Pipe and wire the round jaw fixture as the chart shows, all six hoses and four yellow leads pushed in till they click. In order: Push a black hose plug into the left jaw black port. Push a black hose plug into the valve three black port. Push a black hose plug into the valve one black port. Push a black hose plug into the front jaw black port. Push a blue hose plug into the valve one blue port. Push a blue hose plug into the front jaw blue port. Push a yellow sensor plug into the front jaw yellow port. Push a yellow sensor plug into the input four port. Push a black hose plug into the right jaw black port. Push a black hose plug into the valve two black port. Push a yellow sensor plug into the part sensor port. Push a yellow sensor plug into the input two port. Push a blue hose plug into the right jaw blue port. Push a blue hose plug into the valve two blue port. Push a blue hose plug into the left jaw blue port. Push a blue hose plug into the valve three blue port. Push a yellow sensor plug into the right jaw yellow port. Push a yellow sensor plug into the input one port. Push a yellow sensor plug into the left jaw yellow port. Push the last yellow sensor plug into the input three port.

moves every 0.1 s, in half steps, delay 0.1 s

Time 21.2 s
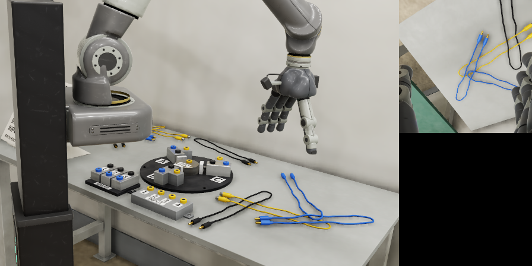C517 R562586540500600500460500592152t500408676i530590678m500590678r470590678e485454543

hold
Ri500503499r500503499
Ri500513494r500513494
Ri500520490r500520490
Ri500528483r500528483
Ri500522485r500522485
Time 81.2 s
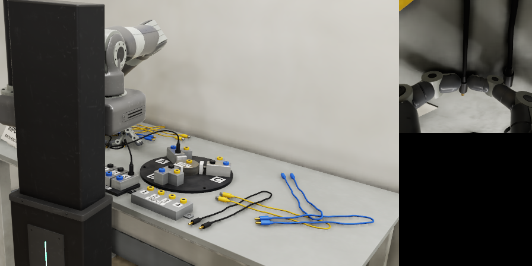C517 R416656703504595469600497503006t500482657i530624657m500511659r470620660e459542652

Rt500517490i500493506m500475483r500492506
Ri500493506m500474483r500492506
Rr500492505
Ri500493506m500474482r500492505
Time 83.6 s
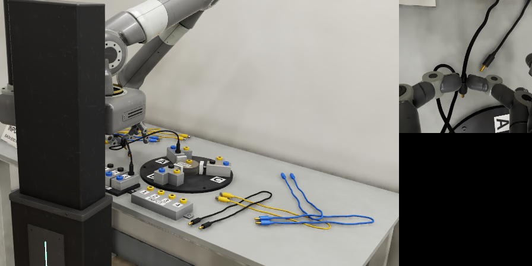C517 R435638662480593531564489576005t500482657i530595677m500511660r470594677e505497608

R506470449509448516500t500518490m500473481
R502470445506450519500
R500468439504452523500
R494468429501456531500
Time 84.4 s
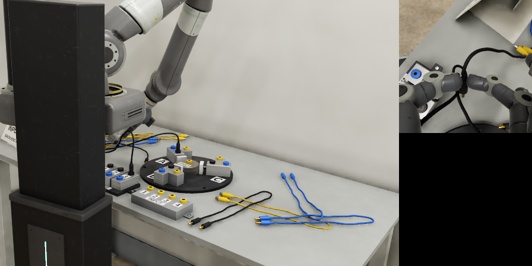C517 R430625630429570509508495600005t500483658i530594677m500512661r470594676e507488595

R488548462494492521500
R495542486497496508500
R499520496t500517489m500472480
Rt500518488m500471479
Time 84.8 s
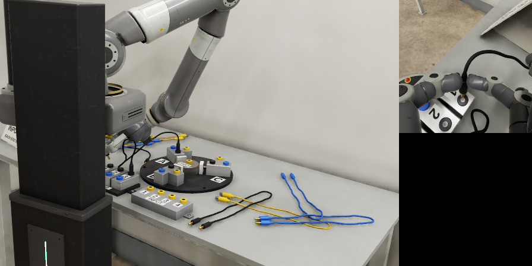C517 R427632622420560502502499600005t500483658i530594677m500511661r470594676e514500597

R500500500t500517489m500472480
Rt500518488m500471479
hold
Rt500516490i500499500m500474482r500499500
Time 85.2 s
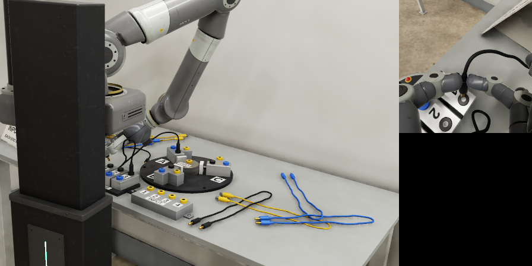C517 R427632621420560502502499600005t500483658i530594677m500511661r470594676e514500597

Rt500513493i500496501m500479487r500496502
Rt500509495m500484491r500496502
Ri500499500r500499501
Ri500502500r500501499
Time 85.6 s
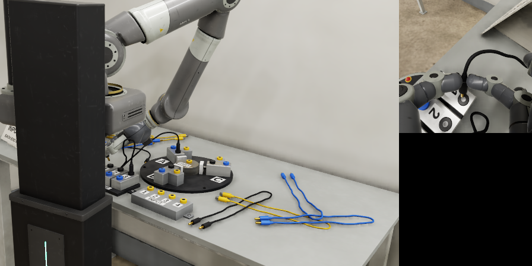C517 R427632621420560502502499600005t500483659i530591678m500511661r470591678e514500597

hold
Ri500502499r500502499
hold
hold
R501504502503498497500
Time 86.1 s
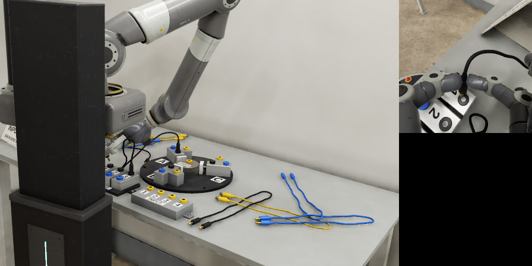C517 R427632621420560502502499600005t500483659i530593677m500511661r470594677e514500597

R503512503506498492500
R501514502505500490500
R500512500
R500510500502500499500
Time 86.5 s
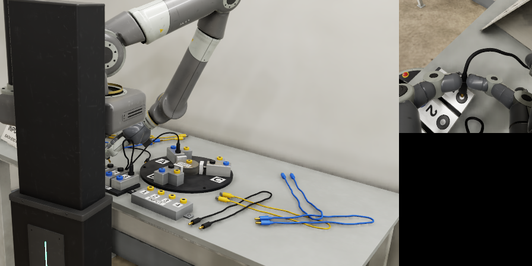C517 R428635622423564504502496600005t500483659i530594676m500511661r470594677e514501597

R500508500
R501506502e498504507
R503506500
R507502499t500510494i500501500r500501499
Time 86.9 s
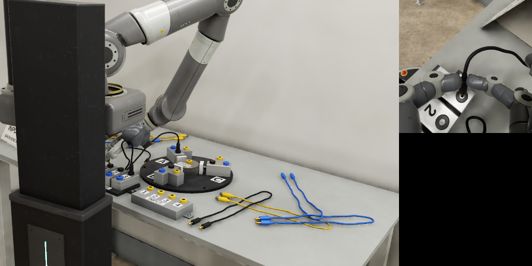C517 R428637622423564504502496600005t500483659i530594676m500511661r470594677e515502598

R513500499t500512493m500481488
R518500500t500514492m500478486
R521502500t500515491m500476484
R520506501t500517489m500473481
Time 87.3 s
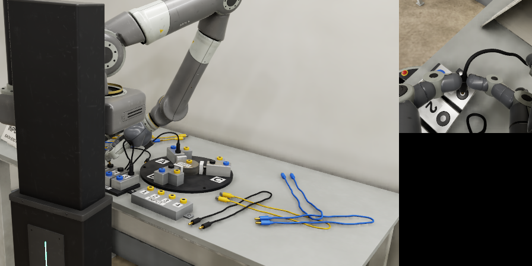C517 R430636622423564504502496600005t500483659i530595676m500512662r470594676e514501597

R517508501t500519488m500471479
R514510501m500470478
R508512501
R504514502
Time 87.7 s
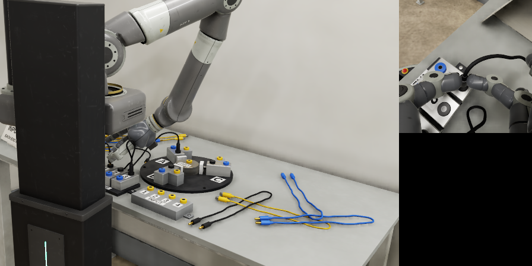C517 R432637622423564504502496600005t500483659i530595676m500512662r470595676e515502597

R503518500
R503516500
hold
hold
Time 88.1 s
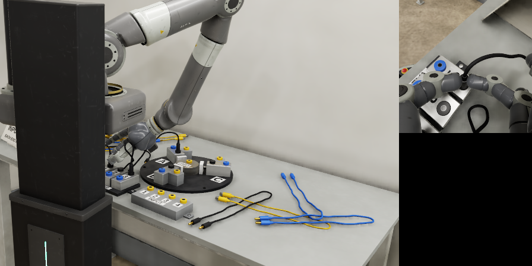C517 R432639622423563504502496600005t500483659i530595676m500512661r470595676e516503597

hold
hold
hold
hold
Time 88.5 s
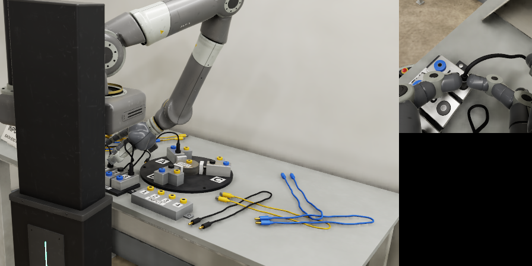C517 R432639622423564504502496600005t500483659i530595676m500512661r470595676e515503597

hold
R504510502
R504512502
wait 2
R503506500t500517489i500503499m500473481r500503499
R503502500t500508494i500514492m500487490r500514493
Rt500497499i500517491m500503497r500518490
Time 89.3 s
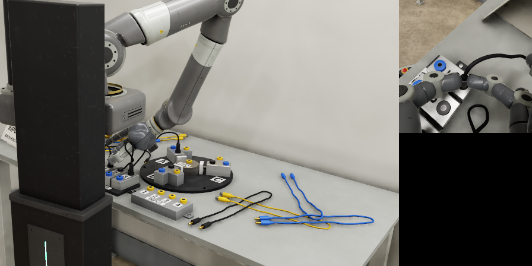C517 R433639622423564504502496600005t500483659i530597676m500512662r470596675e515503597

Rt500493500i500520487m500510498r500522486
Rt500492500i500518487m500511499r500519487
Rt500493500i500513490m500509501r500512491
Rt500495499m500503501r500506495
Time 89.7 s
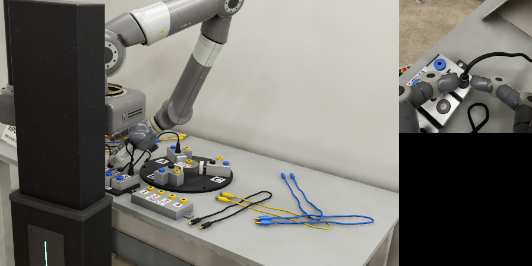C517 R433639622423564504502496600020t500477658i530620661m500521659r470621660e516503597

hold
R503496500
R520484501
R535466504i500501499
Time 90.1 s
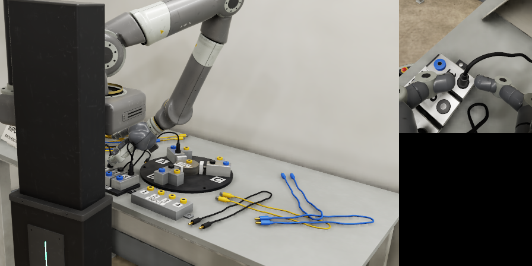C517 R434638622423564504502496600025t500474657i530624658m500522660r470624657e515501596

R529440518t500500501
R510418536t500501501
R485414558499496498500t500502501
R465424578t500502500i500502498
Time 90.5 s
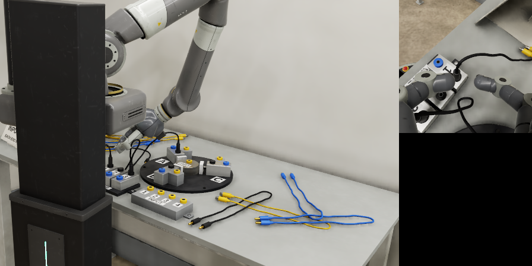C517 R438624627424565504502496600025t500474658i530623658m500522660r470624657e505485595

R455438592497498497500t500502500
R455452600499500493500
R459470608501502489500
R465490612501504483500
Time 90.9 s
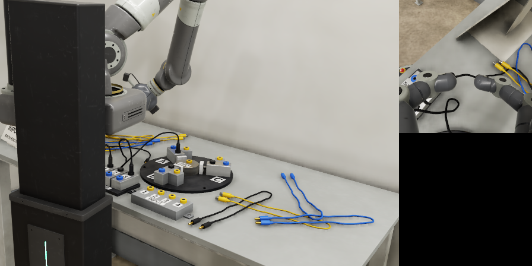C517 R429611648427569502500497600023t500476658i530623659m500522660r470624657e490476604

R475506615503506476500
R481520615503508470500
R488530611504510468500
R491536609502512466500e421512561
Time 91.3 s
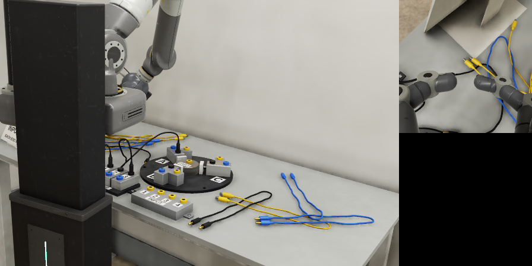C517 R424614673441581505503497600023t500476658i530623659m500522660r470624657e474476618

R491538609501512465500e428522560
R491538611501510462500e428532560
R491538614501508459500e415540561
R488536614500508457500e405550562
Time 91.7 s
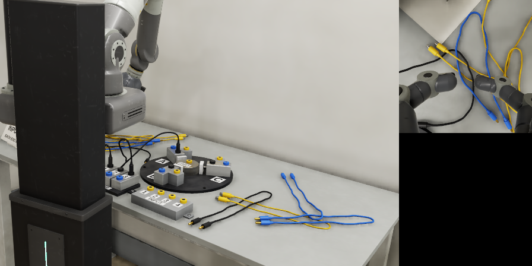C517 R423622698465593507510496599023t500476658i530623659m500522660r470624657e457484632

R484534612500508457500e402560561
R486534608497506457500e397574558
R488536596497504460500
R489542581498504464500
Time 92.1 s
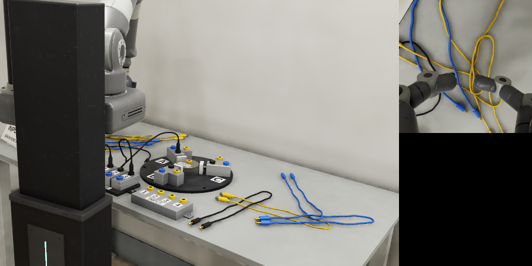C517 R420630722494600505513496599023t500476658i530623659m500522660r470624657e437500645

R490546570499502469500
R494554548500502479500
R498558528501500486500
R503538513
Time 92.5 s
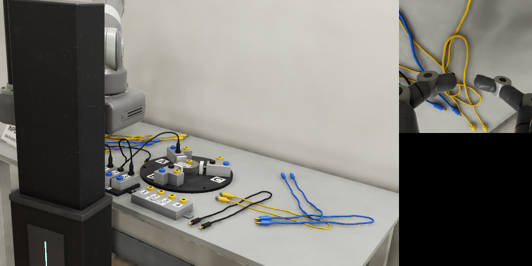C517 R418640735512599502515496599023t500476658i530623659m500522660r470624657e424521651

hold
hold
hold
hold
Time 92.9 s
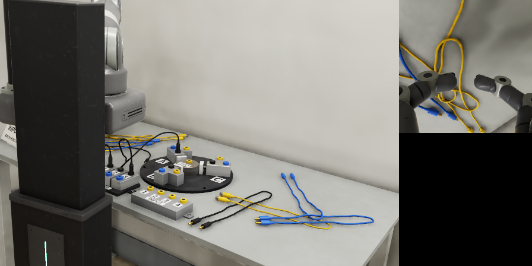C517 R419643736514599503514495599023t500476658i530623659m500522660r470624657e423522651

hold
R500522497500498500500
R502542496500496500500
R502554496500496500500
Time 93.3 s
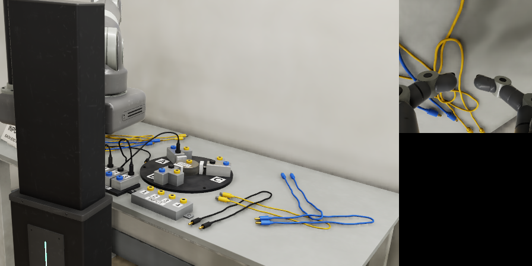C517 R419646736514599503513495599023t500476658i530623659m500522660r470624657e423526652

R500548497500496500500
R500538497
R500524500
R500512500
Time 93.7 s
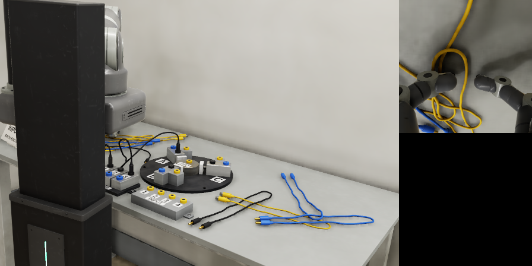C517 R419656735514599503511495599023t500476658i530623659m500522660r470624657e423532653

hold
Rt500503500i500502498m500496500
Rt500504500m500495500
Rm500495500
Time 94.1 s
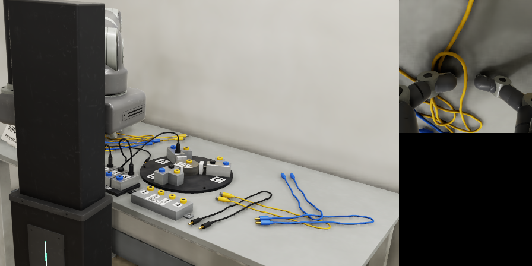C517 R419656735514599503511496599020t500477658i530622659m500520660r470624657e423532653

Rt500504500m500495500
Rt500504500m500495500
Rm500495500
Rt500504500m500495500
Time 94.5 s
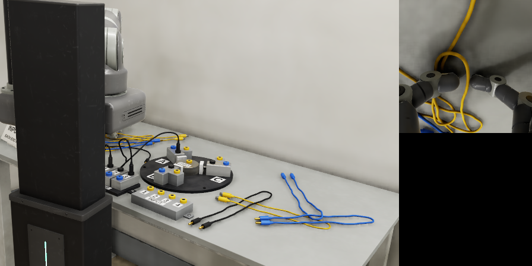C517 R419656735514599503511496599010t500480658i530622660m500514660r470624657e423532653

Rt500504500m500495500
Rt500504500m500495500
Rt500505500m500495500
Rm500495500
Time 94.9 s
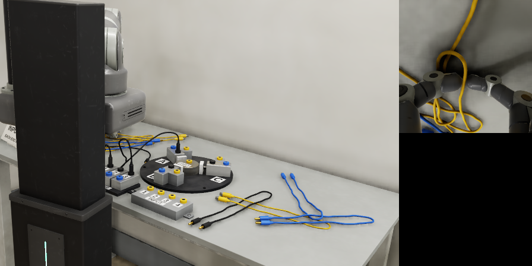C517 R419656735514599503511495599002t500484658i530622660m500509660r470624657e423532653

Rt500500499m500494500
Rt500504497i500502498m500494496r500499501
Rt500511494i500499501m500484489r500494505
Rt500518490i500496504m500476482r500493506
